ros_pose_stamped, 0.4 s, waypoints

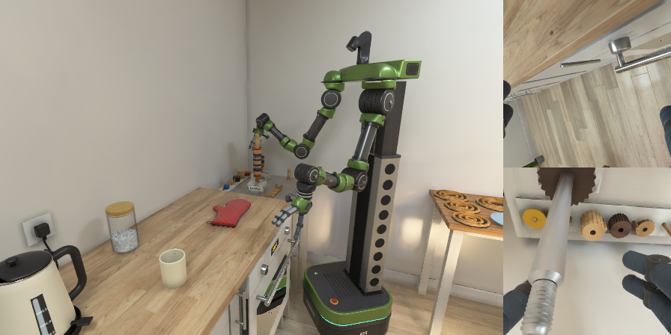R 520 -547 1108, 36 -15 -92, 40 91 1, 61, tips 0 -40 145, 12 39 147, -12 39 146. L 583 464 982, 61 29 -74, -66 -32 -68, 126, tips 0 75 145, 12 -74 147, -12 -74 147. Base. Camera 894 1369 1513, -18 -94 -28, -98 19 -1
right_pose: {position: {x: 0.5200, y: -0.5471, z: 1.1077}, orientation: {x: 0.203, y: 0.958, z: -0.038, w: 0.198}}
right_gripper: {position: 0.0614}
right_thumb: {thumb_x: 0.0000, thumb_y: -0.0397, thumb_z: 0.1450}
right_index: {index_x: 0.0115, index_y: 0.0391, index_z: 0.1467}
right_middle: {middle_x: -0.0115, middle_y: 0.0386, middle_z: 0.1464}
left_pose: {position: {x: 0.5827, y: 0.4638, z: 0.9822}, orientation: {x: -0.790, y: 0.495, z: -0.194, w: 0.307}}
left_gripper: {position: 0.1261}
left_thumb: {thumb_x: 0.0000, thumb_y: 0.0752, thumb_z: 0.1454}
left_index: {index_x: 0.0115, index_y: -0.0741, index_z: 0.1465}
left_middle: {middle_x: -0.0115, middle_y: -0.0741, middle_z: 0.1465}
base: {forward: 0.0000, left: 0.0000, turn_left: 0.000}

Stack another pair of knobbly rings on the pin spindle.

right_pose: {position: {x: 0.5772, y: -0.5632, z: 1.0431}, orientation: {x: 0.429, y: 0.880, z: -0.089, w: 0.185}}
right_gripper: {position: 0.0619}
right_thumb: {thumb_x: 0.0000, thumb_y: -0.0399, thumb_z: 0.1450}
right_index: {index_x: 0.0115, index_y: 0.0393, index_z: 0.1459}
right_middle: {middle_x: -0.0115, middle_y: 0.0390, middle_z: 0.1464}
left_pose: {position: {x: 0.5828, y: 0.4639, z: 0.9821}, orientation: {x: -0.790, y: 0.495, z: -0.194, w: 0.307}}
base: {forward: 0.0001, left: 0.0002, turn_left: 0.000}
